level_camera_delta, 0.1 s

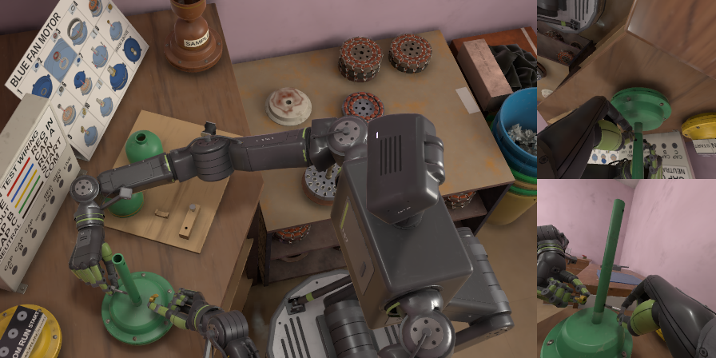R -309 1317 493, 39 67 -63, -22 -60 -77, 3, tips 16 33 124, 16 57 126, 6 45 62, -10 43 56, -22 41 51. L -210 1326 454, -94 11 33, -23 -91 -34, 0, tips 15 -39 125, 16 -54 126, 7 -43 68, -10 -42 60, -22 -40 55. Base. Camera 1433, 2 86 51, 100 -3 0

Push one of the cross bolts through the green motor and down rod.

R502499499500500500497t502512497i502488496m500500500r500500500l500500500 L500500500t501493498i500503499m500500500r500500500l500500500 B500500500
